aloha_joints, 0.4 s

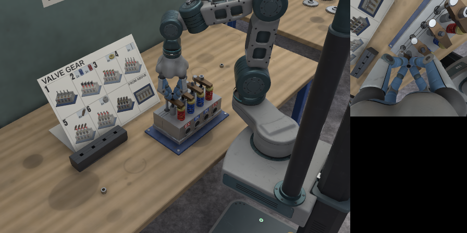R joints 29 -61 -11 125 0 66 -138, 429 58 196, 0 0 -100, -98 18 0, 13, tips 0 -15 157, 16 0 157, 0 16 156, -16 0 157. Torso joints 586. Base. Camera -172 883 996, 43 -61 -67, -82 -58 -1
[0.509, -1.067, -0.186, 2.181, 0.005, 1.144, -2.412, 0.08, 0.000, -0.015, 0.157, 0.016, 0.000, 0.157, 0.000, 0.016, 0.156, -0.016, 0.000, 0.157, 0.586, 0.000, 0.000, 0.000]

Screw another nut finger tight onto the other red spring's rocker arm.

[0.465, -1.012, -0.212, 2.210, 0.010, 1.143, -1.563, 0.00, 0.000, -0.007, 0.153, 0.003, 0.001, 0.150, 0.000, 0.001, 0.148, -0.001, 0.001, 0.149, 0.587, 0.000, 0.000, 0.000]
